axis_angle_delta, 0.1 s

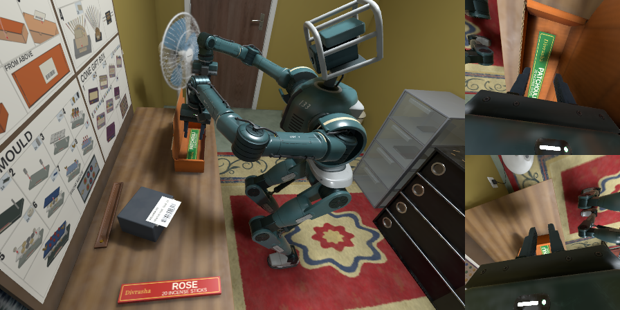R 489 -269 161, 1 2 -100, -100 1 -1, 24. L 517 43 101, 9 0 -100, 100 0 9, 48. Base. Camera 463 786 634, -11 -76 -64, -99 5 11

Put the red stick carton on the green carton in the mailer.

right position: 0.0 0.1 0.1
left position: -0.8 5.4 0.2; rotation: -0.57 0.82 0.00 0.5
